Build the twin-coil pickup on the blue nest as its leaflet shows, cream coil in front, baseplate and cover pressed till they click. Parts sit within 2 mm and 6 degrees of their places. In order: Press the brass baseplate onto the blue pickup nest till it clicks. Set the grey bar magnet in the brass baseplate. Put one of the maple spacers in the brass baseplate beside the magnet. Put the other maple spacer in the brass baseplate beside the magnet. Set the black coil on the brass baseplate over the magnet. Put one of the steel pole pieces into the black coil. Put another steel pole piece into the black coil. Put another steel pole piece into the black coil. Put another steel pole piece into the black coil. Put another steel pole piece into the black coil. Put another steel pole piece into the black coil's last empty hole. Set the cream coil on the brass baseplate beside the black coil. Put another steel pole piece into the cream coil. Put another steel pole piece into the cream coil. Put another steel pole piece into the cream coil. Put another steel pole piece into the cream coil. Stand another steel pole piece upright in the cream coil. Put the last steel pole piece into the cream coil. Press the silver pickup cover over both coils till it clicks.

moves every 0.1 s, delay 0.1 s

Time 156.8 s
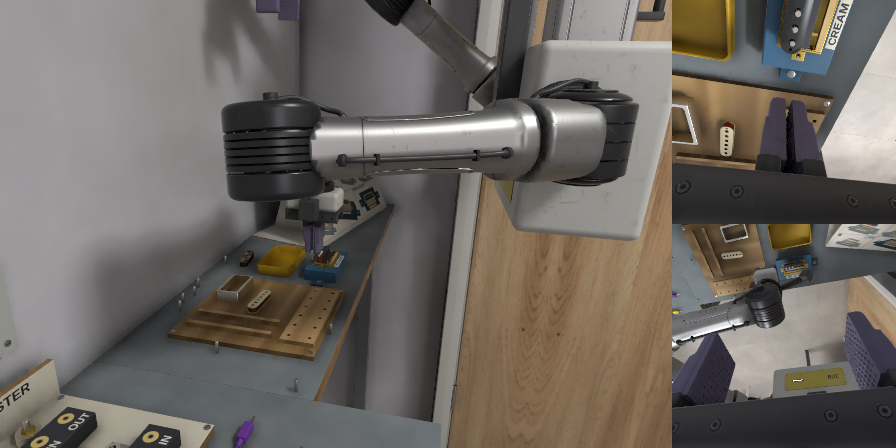C518 R475479464500600500523500597094e530460518 L493579449500600499597500477003e483521369

L509505543
L507513528
L504510512
hold
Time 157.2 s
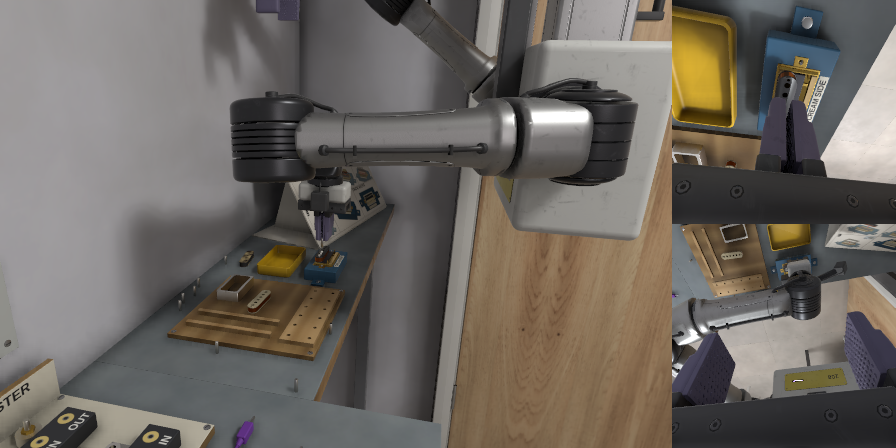C518 R475479464500600500523500597094e530460518 L497582467500600499597500476003e481522388

L499500500
hold
hold
L500501500
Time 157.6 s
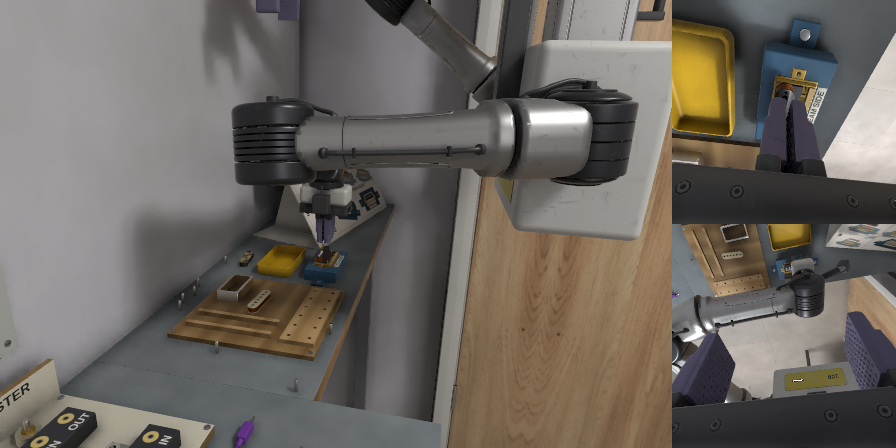C518 R475479464500600500523500597094e530460518 L497583468500600500597500476003e482523389

L499502501
L499504501500500501500
L500505500
hold
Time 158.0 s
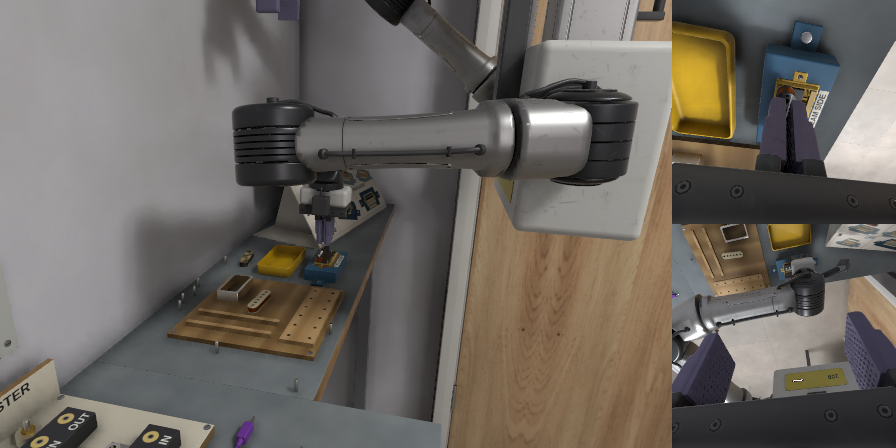C518 R475479464500600500523500597094e530460518 L497584468499600500597501476003e482524390

L500502500
hold
hold
L500504500
L500507500500500500510
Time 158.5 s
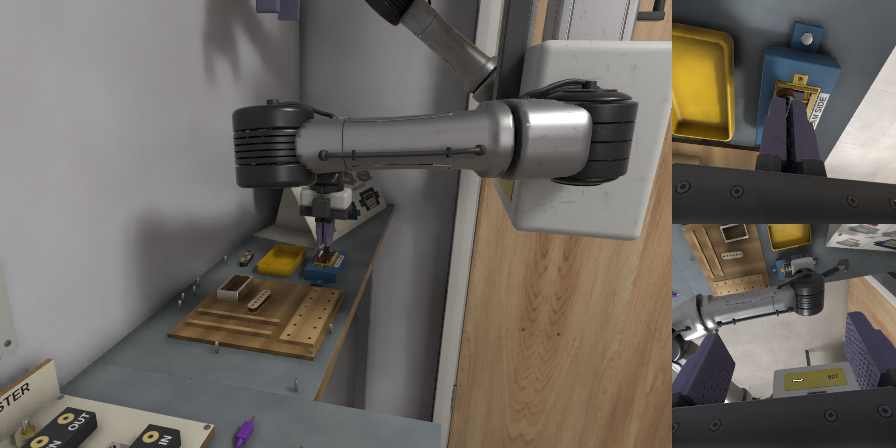C518 R475479464500600500523500597094e530460518 L497585468499600500597501476003e482524390

L500506500
L500503500
hold
hold
